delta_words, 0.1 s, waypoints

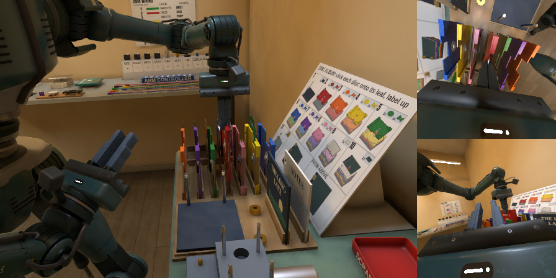R -160 206 505, 44 -49 75, 86 1 -51, 20. L 27 251 685, 0 100 -1, -100 0 -7, 0. Base. Camera 421, -2 39 92, 100 5 0

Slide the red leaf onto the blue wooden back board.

R right 0 L left 9 up 101 near 5 tipnear 4 cw 2 tipleft 1 close 1 B500500500
